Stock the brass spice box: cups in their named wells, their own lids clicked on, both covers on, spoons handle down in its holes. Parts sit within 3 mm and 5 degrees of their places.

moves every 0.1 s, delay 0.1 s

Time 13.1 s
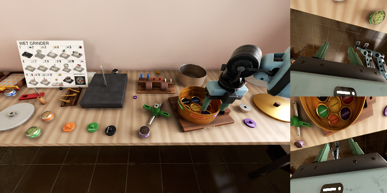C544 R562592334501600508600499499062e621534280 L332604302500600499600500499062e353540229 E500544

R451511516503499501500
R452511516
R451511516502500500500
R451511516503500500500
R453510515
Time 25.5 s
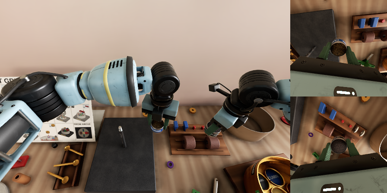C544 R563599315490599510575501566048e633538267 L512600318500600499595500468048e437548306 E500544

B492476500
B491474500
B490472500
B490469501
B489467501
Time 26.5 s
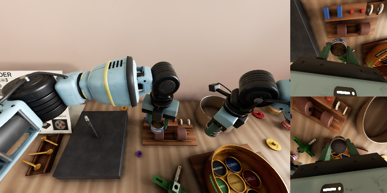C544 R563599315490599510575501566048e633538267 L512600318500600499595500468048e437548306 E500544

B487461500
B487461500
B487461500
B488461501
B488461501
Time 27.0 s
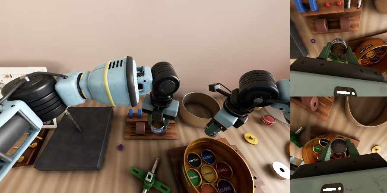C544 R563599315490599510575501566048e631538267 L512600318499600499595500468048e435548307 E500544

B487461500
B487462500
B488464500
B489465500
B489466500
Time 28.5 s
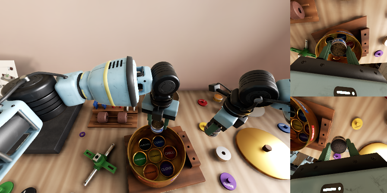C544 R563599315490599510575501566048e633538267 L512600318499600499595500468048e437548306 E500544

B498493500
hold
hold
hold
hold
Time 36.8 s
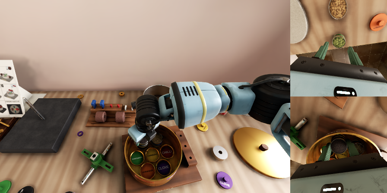C544 R496620315490599510575501566048e577549303 L303619265499600499592500461062e354541213 E500544

R500506500500501500500
R500502500500501500510
R500501500500500500507
hold
hold
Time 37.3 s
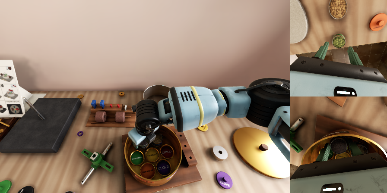C544 R496624315490599510576501565055e577551303 L303619265499600499592500461062e354541213 E500544

R500498500
R500490500
R501480500
R507467501
R515460503500501500507
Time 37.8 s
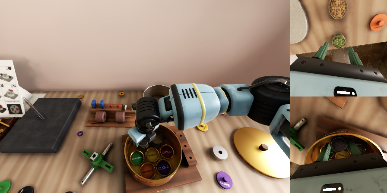C544 R497619315490599510576501565055e578549303 L303619265499600500592500461062e354541213 E500544

R529464507500504500500
R541474509499507499500
R546486510498512499500
R546494510499516499500
R544499510499518499500e533495485
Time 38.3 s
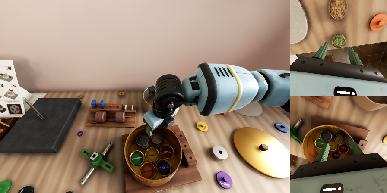C544 R513603318492599511582501557062e594540299 L302619265499600500592500461062e353541213 E500544

R542500511499518499500
R542500512498518499500
R542500512498518499500
R541500513498518500500
R541501514499517500500
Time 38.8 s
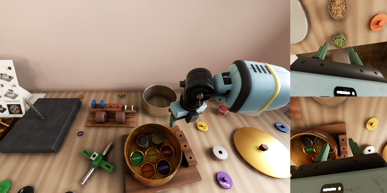C544 R539603325497599510597501523062e613539288 L302619265499600500592500461062e353541213 E500544

R541501516499518499500
R540500516498518499500
R539500517498518500500e514497487
R539500518499517500500
R539499519499517500500
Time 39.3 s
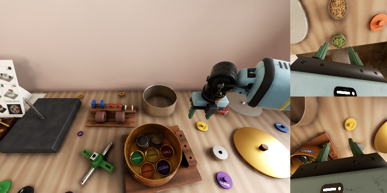C544 R559603332499600507600501492062e621539282 L303619265499600500592500461062e354541213 E500544

R538500519499518500500
R537500520499518500500
R537500521498518500500
R536500522498518500500
R536500523499518500500
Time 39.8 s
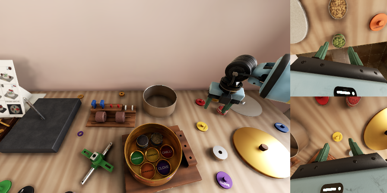C544 R580603343501600505592501460062e624540278 L303619265499600500592500461062e353541213 E500544

R535500523499517501500
R535501524499517501500
R535506525499518500500
R534513524500517500500
R529525521500514500500
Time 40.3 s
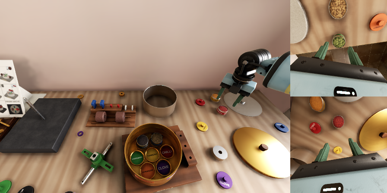C544 R601605357500600501571501429062e620543283 L303619265499600500592500461062e354541213 E500544

R522533516500511500500
R513531509500506500500
R505522504
R500511501
R499504500
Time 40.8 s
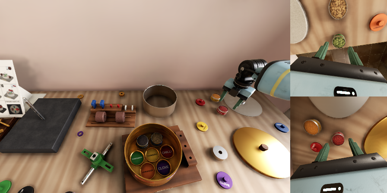C544 R610618363499600501560501420062e614549287 L303619265499600499592500461062e353541213 E500544

hold
hold
hold
R499506500 L500506500
R498512500e498502502 L501514500
R497520500 L501521500
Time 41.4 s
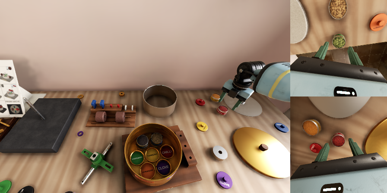C543 R609620363499600501561501421062e614550287 L303621265499600500592500462062e353541214 E500544

R498522500 L500523499
R499519500500501500500 L500519499499501500500
R499512500500501500476 L500512500499501500477
R500505500 L500506500
hold
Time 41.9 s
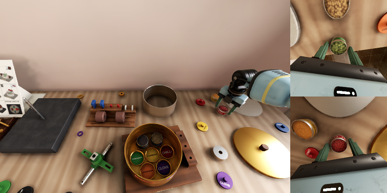C544 R608629363499600501560501420055e612553288 L303630265499600498592500461055e353542217 E500544

R500500500
R499499500 L500498500
R500491500 L500490500
R500480499 L501479501
R496466497500501500500 L504464501501501500500
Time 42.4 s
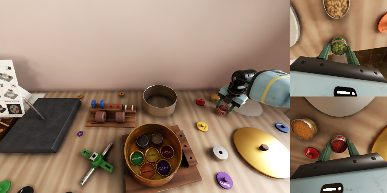C544 R608628363500600501560501420048e612553287 L303628265499600499592500461048e353542216 E500544

R491456494500502500500 L509453503500502500500
R484454489500504500500 L517451506500504500500e503496480
R477459483499506501500 L526456509500507500500
R468467478499507501500 L536466512500509500500
R463475475500507500500 L545478515499509499500
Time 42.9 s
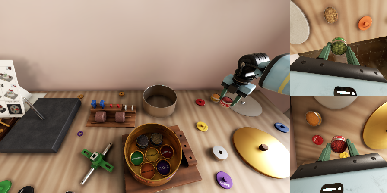C544 R601606358500600501555501417048e619542283 L310606268499600500589501455048e355539206 E500544

R459484473500507500500 L550489517500509499500
R457491471499507501500e504492496 L552496518500510499500
R456497470499507501500 L553500518500510499500
R456499470500507500500 L554501517500510499500e499503504
R456500470500506500500 L554501515500510499500e498504507
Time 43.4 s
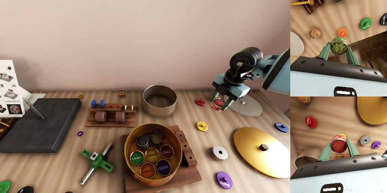C544 R579598343500600501544501410048e623537279 L337599276499600499580500440048e356537203 E500544

R456500471499506500500 L554500514500510499500e498502509
R456499471499507501500 L554500513500510499500e497501513
R457501470499507501500 L554502512500510499500e497503519
R456497471501507501500 L554499513501510500500e496502521
R456503469499507500500 L555502511499510500500
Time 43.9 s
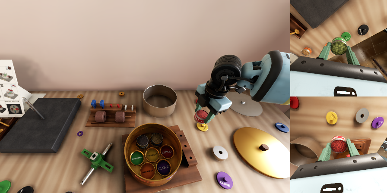C544 R555598327499600501532501405048e619536282 L366599284499600500567500426048e354538208 E500544

R456499471500507500500 L554499511500510499500
R457503470499507500500 L554502509500510499500
R458502472500505501500 L554500509500510499500
R461504474500504501500e472499517 L555499508500510500500
R471506481 L555500507500510500500
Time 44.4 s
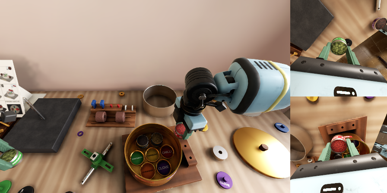C544 R532599311500600501521501402048e607536292 L396600289500600499552500414048e353541226 E500544

R483506488 L555500507500510499500
R493504494 L555500506500510499500
L556500506500510500500e518505558
R500500500 L556500506500509500500
L555500505500509499500
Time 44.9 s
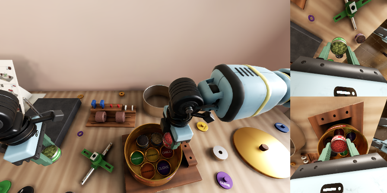C544 R523601305499600501519501402048e600536296 L426600292500600499535499406048e359545255 E500544

L555500504500509499500
L555500503500508500500
L553500503500506500500e543502547
L550500502500504499500
L538499501
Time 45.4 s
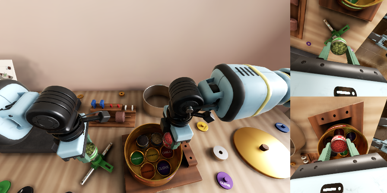C544 R523601305499600501519501402048e600536296 L456600294500600499520499402048e380547284 E500544

R500501500 L524500500
L511500501
hold
L500500500
hold
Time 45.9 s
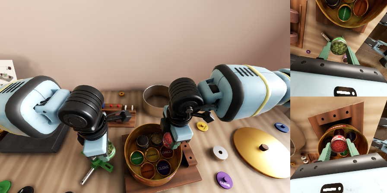C544 R523602305499600501519501402048e600536296 L468600294501600499519499402048e391548293 E500544

R500501500
R500508499
R501517499
R501529499
R501537499500500499500
R501536499
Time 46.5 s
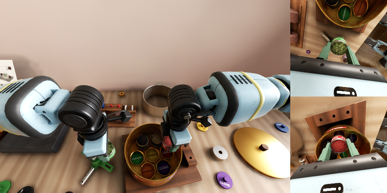C544 R523609305499600501519501402048e600541296 L468600294501600499519499402048e391548293 E500544

R500529500
R500520500e498508500
R500512500
R500505500
R500502500500500500510
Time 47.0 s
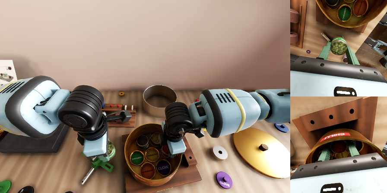C544 R523623305500600501519501402048e598548297 L468600294501600499519499402048e391549293 E500544

R500501500500500500507
hold
hold
R500498500 L501500500
R500491500 L505500501
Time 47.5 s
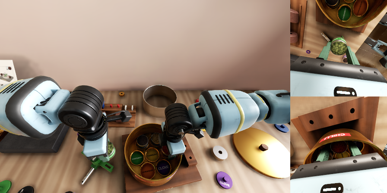C544 R523624305500600501519501402055e598549297 L468600294501600499519499402048e391549293 E500544

R501481500 L511500501
R504467502 L519500502
R510458504 L527500504
R521459507500499500500 L533501505
R533467510500498500506 L535502505
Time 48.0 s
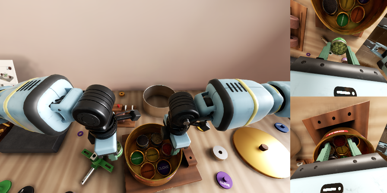C544 R527608306500600501519501402055e604539294 L478601296501600499519499402048e403549299 E500544

R542478513499497500500e535486477 L533503504
R546488516499496500500e534492475 L527504503
R548496518500495500500e534498473 L518505502
R549499519500495500500 L509505502e509500503
R548500520500495499500 L504503501
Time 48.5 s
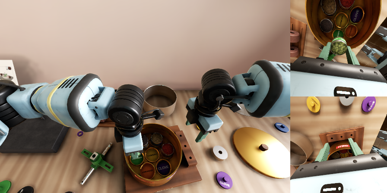C544 R550600314499600501526501403061e622535280 L492602297501600499519499402048e415550303 E500544

R547499521500495499500
R546501522500495500500
R546500525500495500500
R545500526500495499500
R543500528501495499500
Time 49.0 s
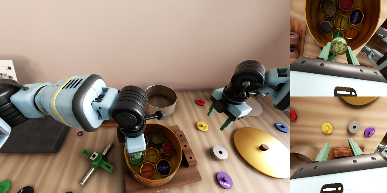C544 R573599325499600500534500406061e629537271 L492603297501600499519499402048e415550303 E500544

R542500529501495500500e502499497
R542500531500495500500e499499501
R540500532500495500500e495500507
R539501533500495499500e492500510
R538500535501495499500
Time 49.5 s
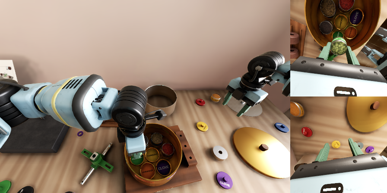C544 R599599342499600500543500410061e629537272 L492603297501600499519499402048e415550303 E500544

R537500535501496499500 L500500500
R536503534500497500500
R532506531500497500500
R523508523
R513509513
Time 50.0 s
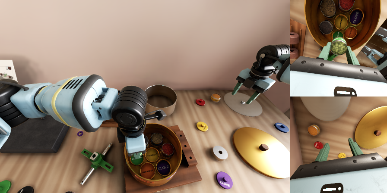C544 R617600359499600500549501413061e621540281 L492603297501600499519499402048e415550303 E500544

R505506506
hold
hold
hold
L499508501
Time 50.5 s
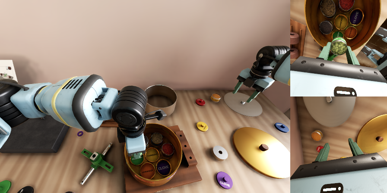C544 R620603362499600501549501413061e617541285 L492603297501600499519499402048e415550303 E500544

L499517501
L498529502
L498537502
L499536501
L500529500
